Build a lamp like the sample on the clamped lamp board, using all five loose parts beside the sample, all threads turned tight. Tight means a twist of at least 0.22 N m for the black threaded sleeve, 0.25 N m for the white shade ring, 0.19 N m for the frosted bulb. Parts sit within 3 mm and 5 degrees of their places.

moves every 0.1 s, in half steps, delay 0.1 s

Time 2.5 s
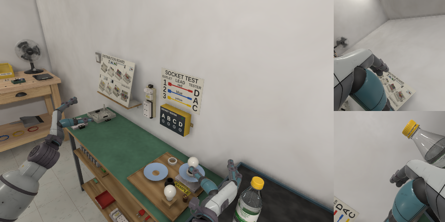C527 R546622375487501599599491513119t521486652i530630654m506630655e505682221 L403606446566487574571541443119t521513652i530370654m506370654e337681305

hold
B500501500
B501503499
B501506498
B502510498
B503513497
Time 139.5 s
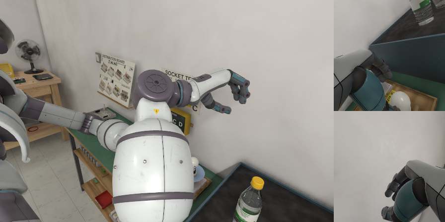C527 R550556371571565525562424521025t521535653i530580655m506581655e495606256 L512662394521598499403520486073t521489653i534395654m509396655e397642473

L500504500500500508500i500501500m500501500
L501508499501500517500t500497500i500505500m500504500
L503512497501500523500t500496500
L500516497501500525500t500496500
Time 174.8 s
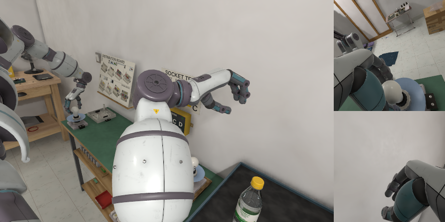C527 R550556371571565525562424521025t521535653i530580655m506581655e495606256 L333664559500600500539500592066t522486653i533400654m509400655e301538513

L500500503500470500500
L499500504500464500500
L499500504500466500500
L499500504500478500500
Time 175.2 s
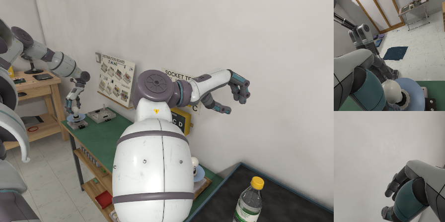C527 R550557371571565525562424521025t521535653i530580655m506581655e495606256 L333664560499600500518500598064t521484653i533400654m509400655e299540513

hold
hold
Lt500498500i500502500m500502500
Lt500495500i500505500m500505500
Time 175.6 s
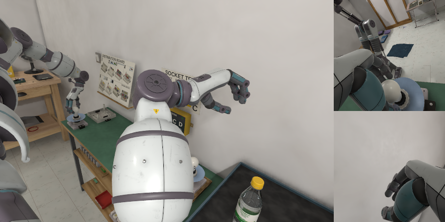C527 R550557371571565525562424521025t521535653i530580655m506581655e495606256 L333664560499600500512500599064t521484653i533400654m509400655e298541512

Lm500505500
Lt500496500i500505500m500505500
Lt500496500i500505500m500505500
Lm500505500
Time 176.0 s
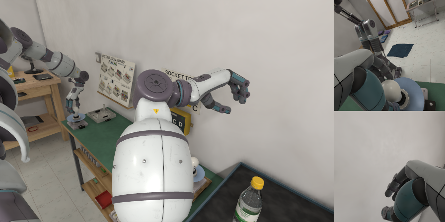C527 R550556371571565525562424521025t521535653i530580655m506581655e495606256 L333664560500600500512500599054t522479653i533405654m509406655e298541512

Lt500496500i500499500m500501500
Lt500496500i500499500
Lt500501500i500501500m500501499
Lt500495499i500505499m500506498
Lt501487498i499508499m500510498
Lt501480496i499510498m500511497
L500498500500502500500
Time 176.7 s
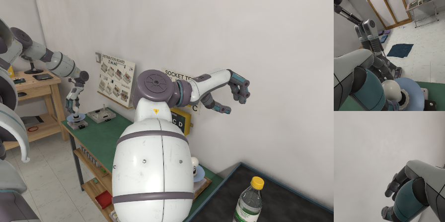C527 R550556371571565525562424521025t521535653i530580655m506581655e495606256 L333664560500600500512500599047t522475653i534408654m509409654e298541512

L500498500500516500500i499510498m500511497
L500498500500526500500
L500498500500520500500
L499498501500510500500t497482497
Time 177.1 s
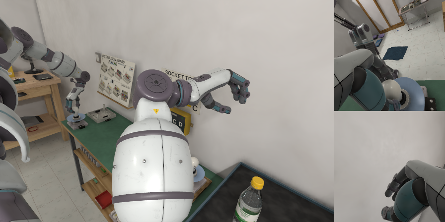C527 R550557371571565525562424521025t521535653i530580655m506581655e495606256 L333664560500600500523500597046t526475653i533408654m509410654e299540513

hold
Lt495481496
L499500501500504500500
L499500501500514500500t494482496i500510499
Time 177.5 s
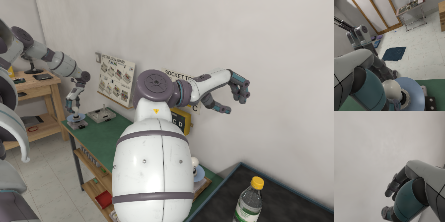C527 R550556371571565525562424521025t521535653i530580655m506581655e495606256 L333664560500600500525500597045t526474653i533408654m508410654e299540513

L499498501499522501500
L497500503499518501500
L496500502t492482496
hold
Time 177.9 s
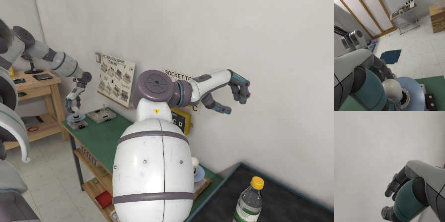C527 R551557371571565525562424521025t521535653i530580655m506581655e495606256 L334664560500600500534500594045t526474653i534408655m508410654e301539513

hold
Lt495491498i499505499m501505499
Lt501500500i500499500m500501500
Lt500501500m500499500
hold
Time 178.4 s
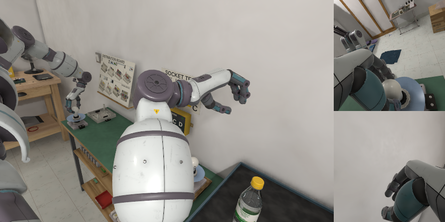C527 R550557371571565525562424521025t521535653i530580655m506581655e495606256 L334664560500600500534500594047t527475653i534407655m507409655e301539513

L496500502500504500500t499501500i500499500m501499500
Lt500501500
Lt500505500i500495500m500496499
Lt498508500i500492500m501491499
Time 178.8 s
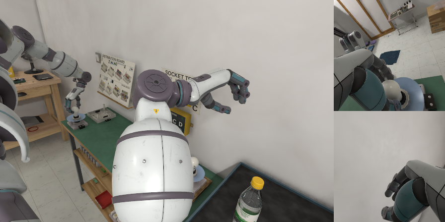C527 R550556371571565525562424521025t521535653i530580655m506581655e495606256 L333664560500600500536500593050t526476653i534405655m508407655e301539513

Lt497511500i500490500m501487499
Lt496508500i499494500m501492500
Lt497505500
hold
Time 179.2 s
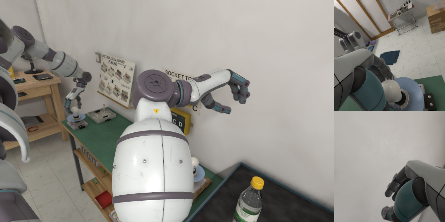C527 R550557371571565525562424521025t521535653i530580655m506581655e495606256 L333664560500600500536500593071t523487653i534396655m508395654e301539513

Lt499501500
hold
L500488500500496500500
L500468500500488500500
L501448499500482500500
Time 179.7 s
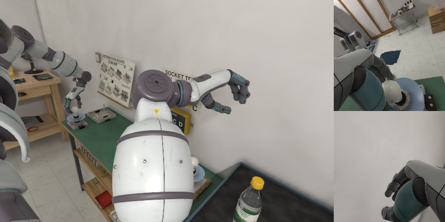C527 R550557371571565525562424521025t521535653i530580655m506581655e495606256 L333663560500600500535500594072t522488653i533396655m509395654e301539513

L500436497500478500500
L504440484503478500500e475458477
L512458460511478499500e469444469
L519470441517478499500e461440462
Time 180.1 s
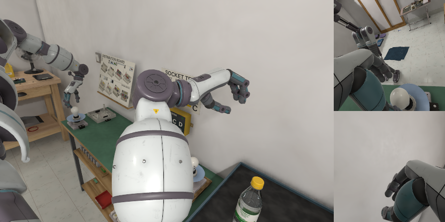C527 R550556371571565525562424521025t521535653i530580655m506581655e495606256 L334650558500600503518497598072t522488653i533396655m509395654e295532509

L521476430518478498500e457438455
L523480421520476496500e464434451
L526482415521476495500
L527480411522476493500
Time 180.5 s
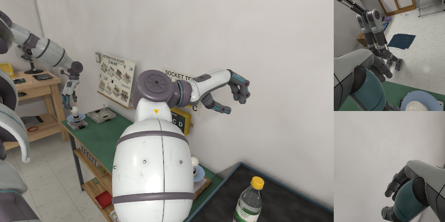C527 R550557371571565525562424521025t521535653i530580655m506581655e495606256 L339645543500598518501482598072t522488653i533396655m509395654e287518499

L524480417520478493500
L521484432517482494500
L514492458510488495500
L505498483
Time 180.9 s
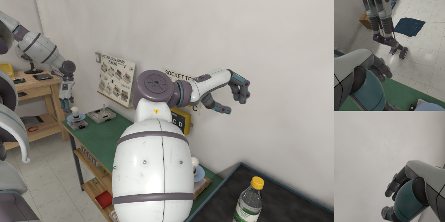C527 R550557371571565525562424521025t521535653i530580655m506581655e495606256 L344641528500594533485467593072t522488653i533396655m509395654e284503488

hold
hold
hold
hold
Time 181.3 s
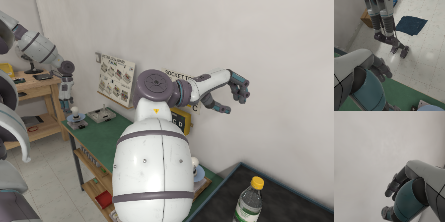C527 R550556372571565525562424522025t521535653i530580655m506581655e495606256 L344641527500595533484468593072t522488653i533396655m509395654e284502486

L501498499
L503498500
hold
hold
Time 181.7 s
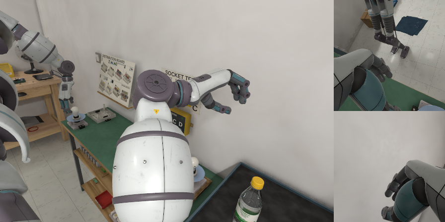C527 R550556371571565525562424521025t521535653i530580655m506581655e495606256 L344641527500595533484468593072t522488653i533396655m509395654e284502486

hold
hold
hold
hold
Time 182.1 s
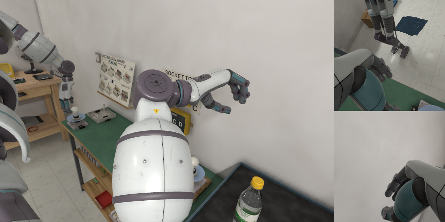C527 R550556371571565525562424521025t521535653i530580655m506581655e495606256 L344641527500595533484468593072t522488653i533396655m509395654e284502487

hold
hold
hold
hold
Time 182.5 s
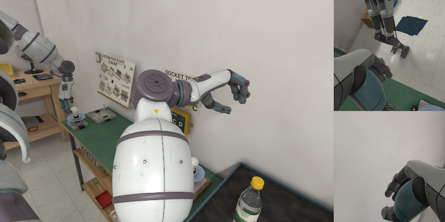C527 R550556371571565525562424521025t521535653i530580655m506581655e495606256 L344641527500595533484468593072t522488653i533396655m509395654e284502487

done
